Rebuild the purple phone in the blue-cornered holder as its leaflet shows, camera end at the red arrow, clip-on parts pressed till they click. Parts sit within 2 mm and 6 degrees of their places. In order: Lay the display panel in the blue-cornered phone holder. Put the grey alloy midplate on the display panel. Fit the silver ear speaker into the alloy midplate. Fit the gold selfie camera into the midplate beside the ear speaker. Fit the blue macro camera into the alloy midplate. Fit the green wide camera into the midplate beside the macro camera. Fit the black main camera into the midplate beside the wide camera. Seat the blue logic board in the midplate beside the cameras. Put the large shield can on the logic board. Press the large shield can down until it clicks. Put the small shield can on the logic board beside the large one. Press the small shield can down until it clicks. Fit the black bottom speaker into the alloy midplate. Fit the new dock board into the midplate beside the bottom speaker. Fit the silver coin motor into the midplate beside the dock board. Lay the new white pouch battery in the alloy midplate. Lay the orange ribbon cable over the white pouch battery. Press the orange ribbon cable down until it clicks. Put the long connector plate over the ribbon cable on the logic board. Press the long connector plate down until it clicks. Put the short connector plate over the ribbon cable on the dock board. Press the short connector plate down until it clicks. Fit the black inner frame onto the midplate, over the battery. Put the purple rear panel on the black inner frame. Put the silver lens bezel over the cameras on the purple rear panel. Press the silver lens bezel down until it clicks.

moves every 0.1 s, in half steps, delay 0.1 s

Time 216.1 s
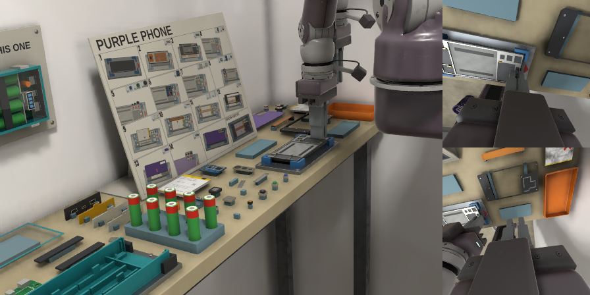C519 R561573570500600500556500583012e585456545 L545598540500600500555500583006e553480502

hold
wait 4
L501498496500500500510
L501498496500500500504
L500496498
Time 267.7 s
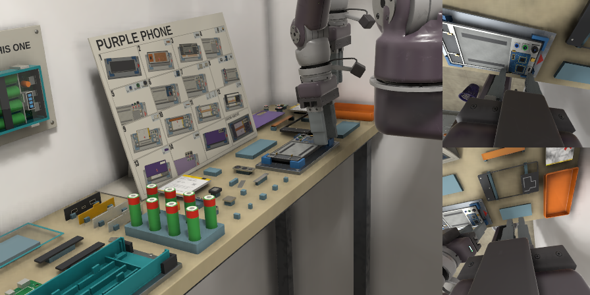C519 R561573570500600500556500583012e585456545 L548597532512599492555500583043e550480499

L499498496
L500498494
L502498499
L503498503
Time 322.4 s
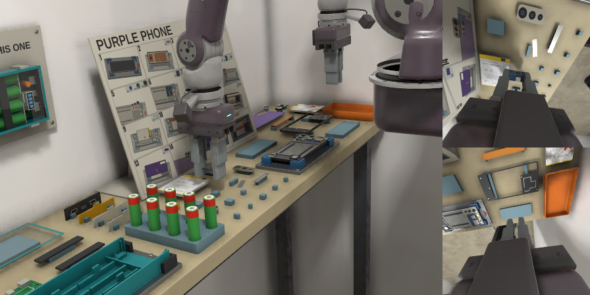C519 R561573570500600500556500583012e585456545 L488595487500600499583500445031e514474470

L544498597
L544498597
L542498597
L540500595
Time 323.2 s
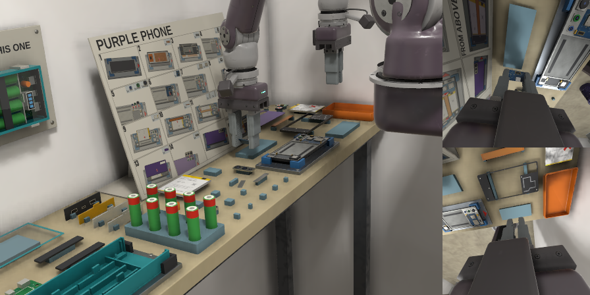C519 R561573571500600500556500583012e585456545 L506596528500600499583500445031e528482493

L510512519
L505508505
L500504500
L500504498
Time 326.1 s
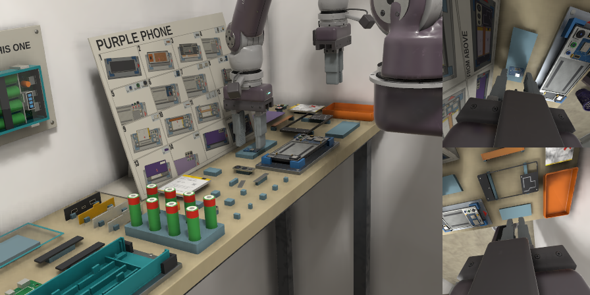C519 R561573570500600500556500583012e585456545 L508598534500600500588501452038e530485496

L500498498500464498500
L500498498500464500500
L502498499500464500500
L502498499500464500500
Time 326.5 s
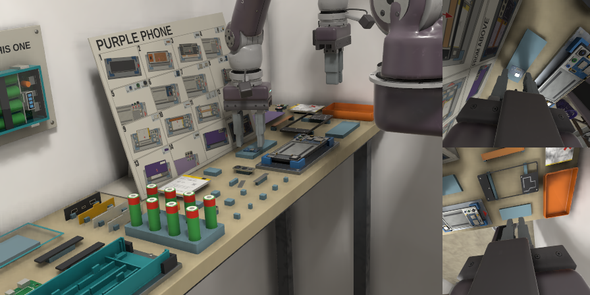C519 R561573571500600500556500583012e585456545 L508598534500600500597500477035e530485495

L500498498500464500500
L500498498500464500500
L500498498500464500500
L500498498500464500500
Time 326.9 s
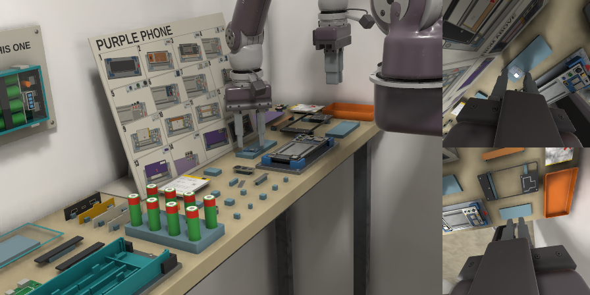C519 R561573571500600500556500583012e585456545 L508598534500600500600500506035e530485495

L500498498500466500500
L500500498500466500500
L500500498500464500500
L500498498500464500500
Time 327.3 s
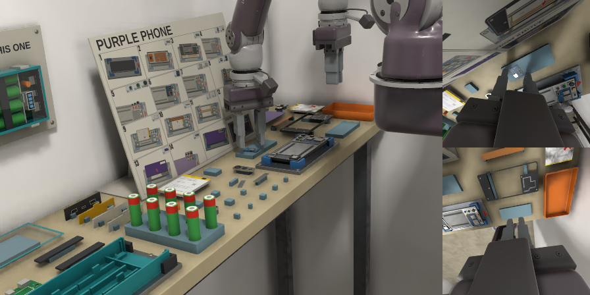C519 R561573571500600500556500583012e585456545 L508598534500600500595500532035e530485496

L500498498500464500500
L500498498500464498500
L501498496500464498500
L501498496502464500500
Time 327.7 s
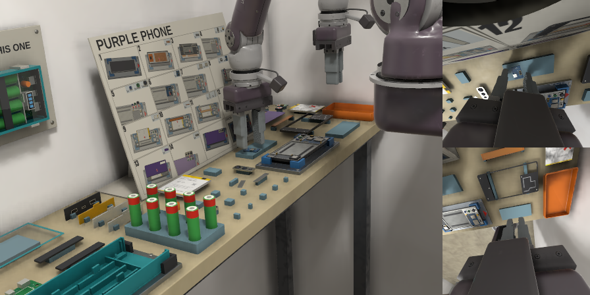C519 R561573571500600500556500583012e585456545 L508598534500600500582500558035e530485496

L500498498500464500500
L502498499500466500500
L500498498500468500500
L500498498500476500500
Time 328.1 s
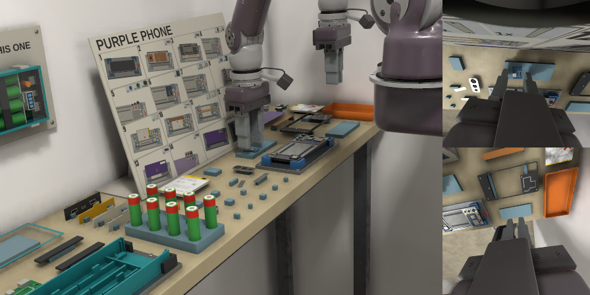C519 R561573571500600500556500583012e585456545 L508598534500600500563500577035e530485496

L500498498500486500500
L500498498500494500500
hold
hold
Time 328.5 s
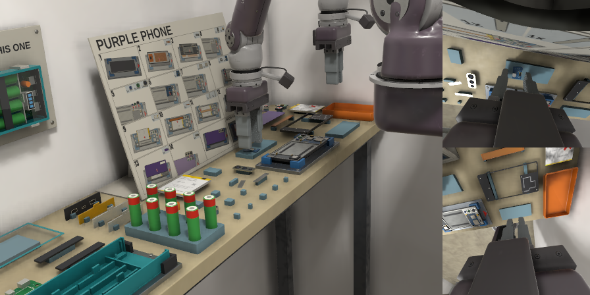C519 R561573571500600500556500583012e585456545 L508598534500600500555500583035e530485496

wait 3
L502504499502494500493
L502508500502490500500
L502510500500490500500
L502510500500490500500
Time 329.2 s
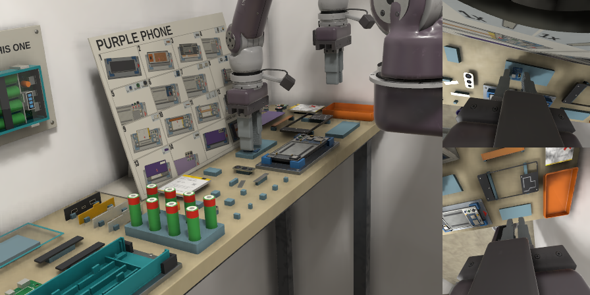C519 R561573570500600500556500583012e585456545 L508599534500600500551500586028e530486496

L500508498500492500500
L500504498
hold
hold
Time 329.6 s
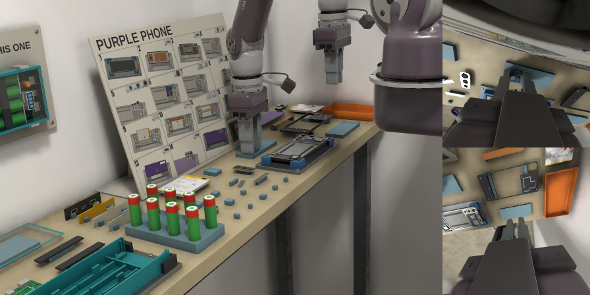C519 R561573571500600500556500583012e585456545 L508601534500600500547500588028e530487497

L500498498500500500487
hold
hold
hold
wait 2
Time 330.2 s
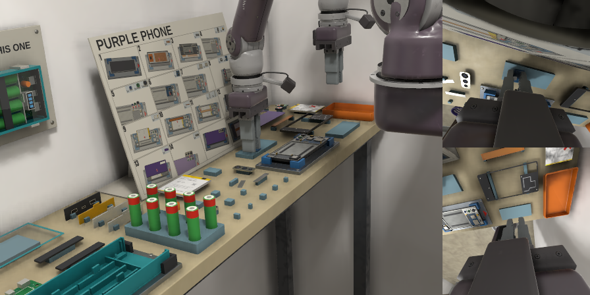C519 R561573570500600500556500583012e585456545 L508601534500600500547500588015e530487497

L500500498502500500520
hold
hold
hold
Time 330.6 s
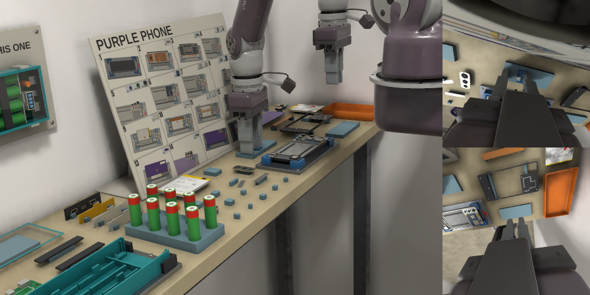C519 R561573570500600500556500583012e585456545 L508601534500600500547500588035e530487497

L500494498
L500484498
L500478498
L501482496
L501488496
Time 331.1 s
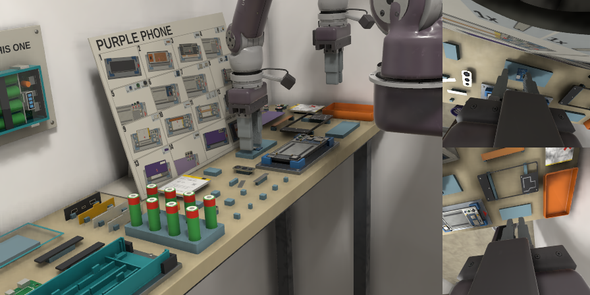C519 R561573571500600500556500583012e585456545 L508598535500600500547500588035e530485496

L500494498
hold
L500498498498502500500
hold
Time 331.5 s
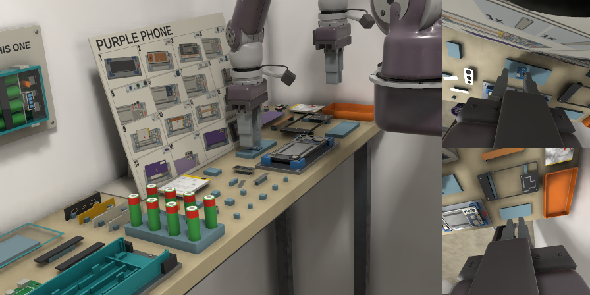C519 R561573571500600500556500583012e585456545 L508597535500600500547500588035e530484495

L500498498500500500500
hold
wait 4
L504500499
L505500503500498500500
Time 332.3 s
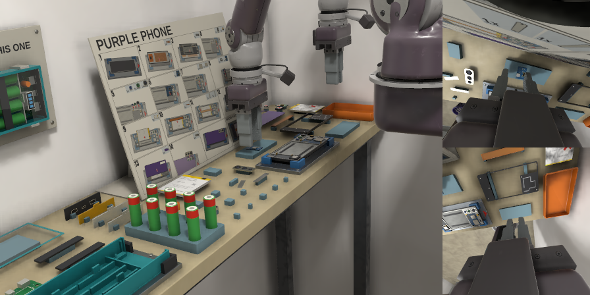C519 R561573571500600500556500583012e585456545 L508597535500600500548500588035e530484496

L506498508
L508496510502498500500
L506498508
L503498503500498500500
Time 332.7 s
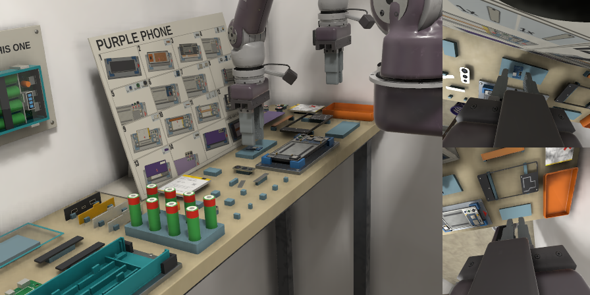C519 R561573571500600500556500583012e585456545 L509597537500600500547500589035e531485496

L502498500
hold
hold
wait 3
L500506498500500500493
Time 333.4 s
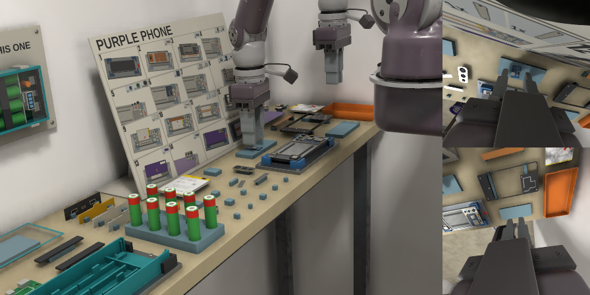C519 R561573571500600500556500583012e585456545 L510597537500600500546500589035e532485497

L500512498
L500514498
L500512498
L501510496
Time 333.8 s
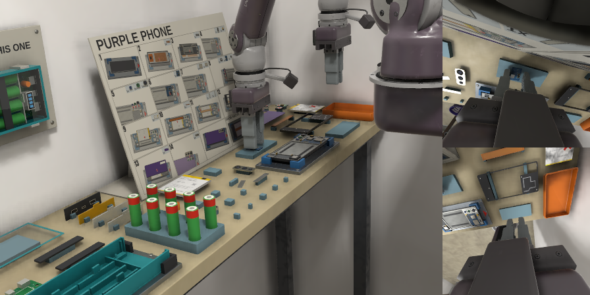C519 R561573571500600500556500583012e585456545 L510600537500600499546500589028e531487498

L501506496
hold
hold
L500498498502500500487
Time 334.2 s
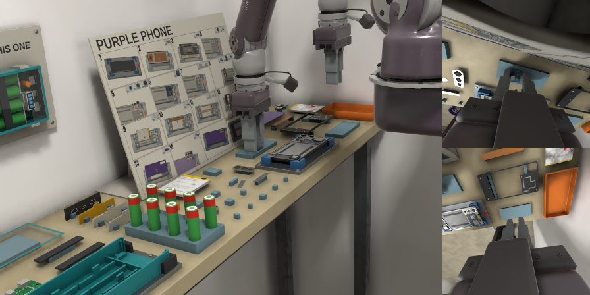C519 R561573571500600500556500583012e585456545 L510601537500600500546500589028e531488498

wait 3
L500498498500500500492
hold
hold
L500486498
L501472496
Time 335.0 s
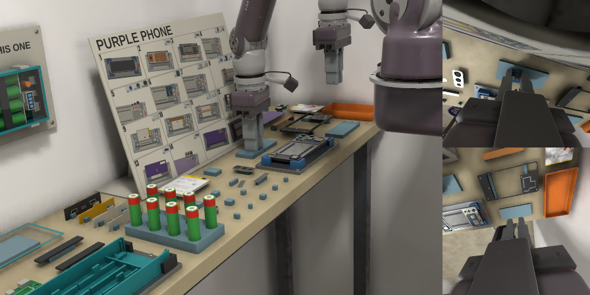C519 R561573571500600500556500583012e585456545 L510601537500600500546500589020e531488498

L504464493
L508468484500502500500
L524480452500506500500
L543496418498510500500
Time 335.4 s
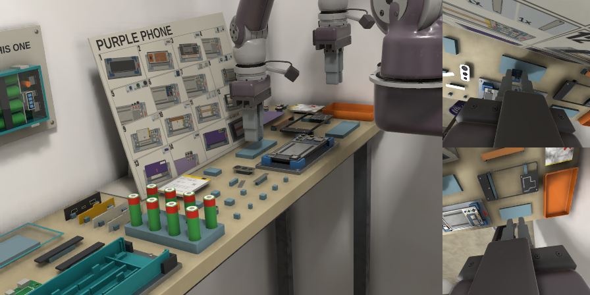C519 R561573571500600500556500583012e585456545 L510594536500600501546500589020e532483496

L551504403498510500500
L550508405498510500500
L535508435498508500500
L519504466498506500500
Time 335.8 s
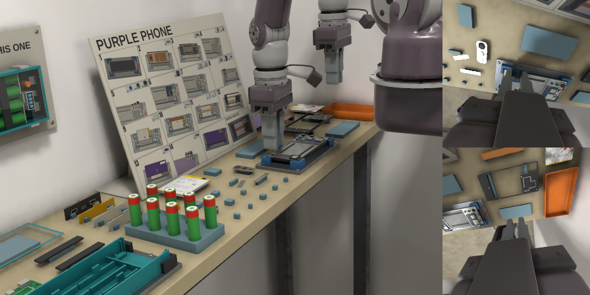C519 R561573570500600500556500583012e585456545 L520595517500600501553500585020e536474489

L508500485
hold
hold
L500500498
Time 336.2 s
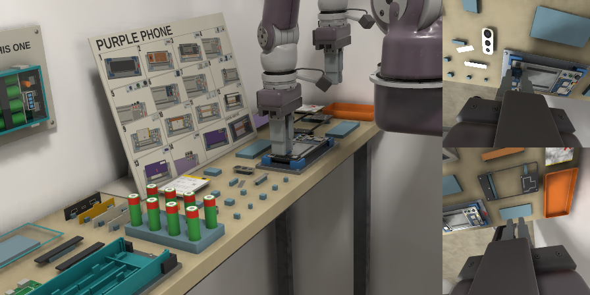C519 R561573571500600500556500583012e585456545 L523595513500600500555500583020e537473488

hold
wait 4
L500500498
L500502498
hold
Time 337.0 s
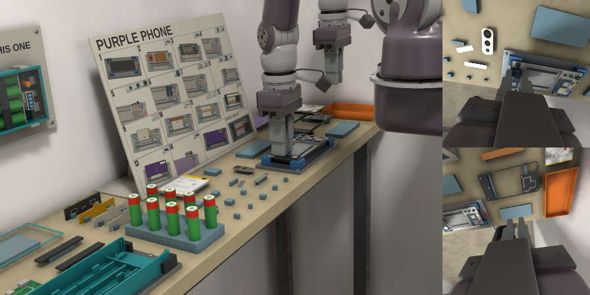C519 R561573570500600500556500583012e585456545 L523596513500600500555500583020e536473488

L500502498
L500504498
L501502496
hold
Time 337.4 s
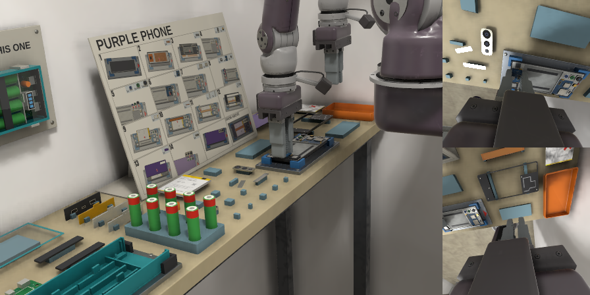C519 R561573570500600500556500583012e585456545 L523597513500600500555500583020e536474489

L503500497
L503500497
hold
L500500498
L500502498
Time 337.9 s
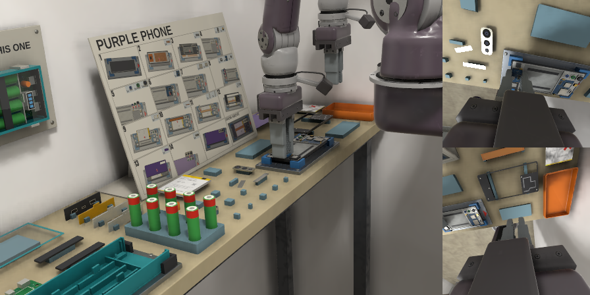C519 R561573571500600500556500583012e585456545 L523597513500600500555500583020e536474489

L500504498
hold
L500500498502500500510
L500500498502500500503
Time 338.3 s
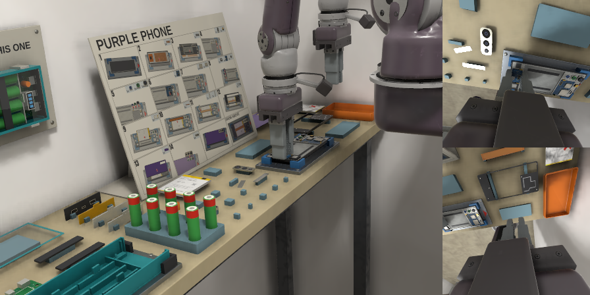C519 R561573570500600500556500583012e585456545 L523598513500600500555500583020e536475489

hold
L499498498
L499498496
L500498498500500500496
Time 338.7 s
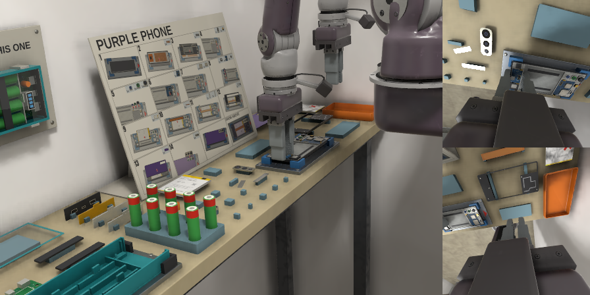C519 R561573570500600500556500583012e585456545 L523598513500600500555500583026e536475489

L504498501
L502498500
L500496498
L499490496
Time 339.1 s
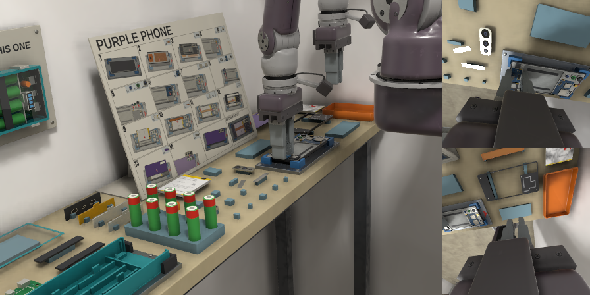C519 R561573570500600500556500583012e585456545 L523598513500600500555500583022e536475489

L501484496
L499480496
L496476491500500500503
L487482478
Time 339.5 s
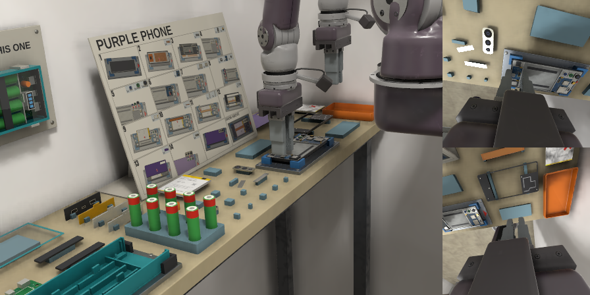C519 R561573570500600500556500583012e585456545 L523595513500600500555500583022e537472487

L475492461
L461496443
L450498428
L446500420
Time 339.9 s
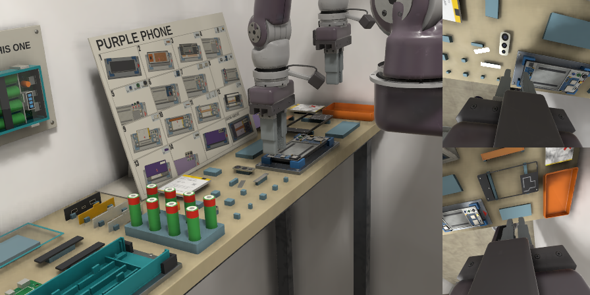C519 R561573571500600500556500583012e585456545 L517592505500600501555499583025e533469482

Re500500498 L446500419e452494459
L446498420498500501500
L446500420
L446502420
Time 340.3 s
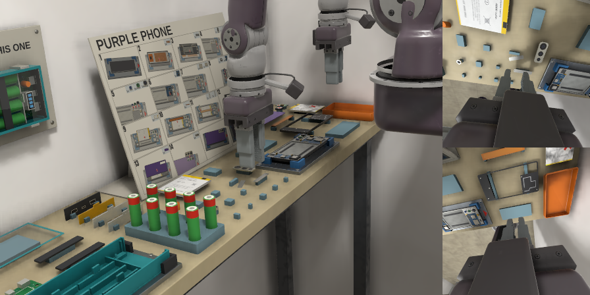C519 R561573570500600500556500583012e585456545 L505592488501600501555499583025e522468472

L448502421
L449506425
L455512433
L466514448
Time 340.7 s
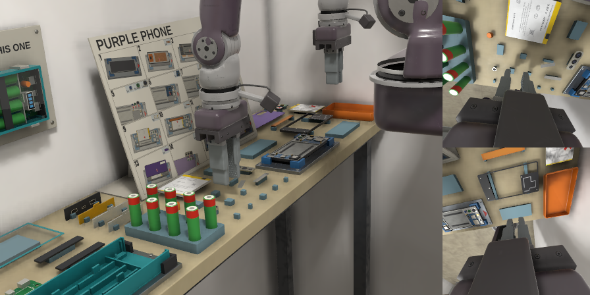C519 R561573570500600500556500583012e585456545 L493593471501600501555499583025e514469460

L474514463
L485508478
L495504488
L499500496
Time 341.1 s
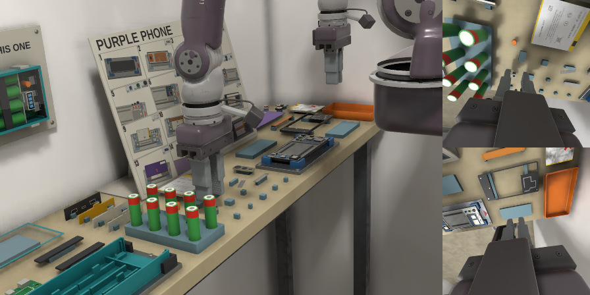C519 R561573570500600500556500583012e585456545 L487596462501600500555499583025e509472455

hold
hold
hold
hold
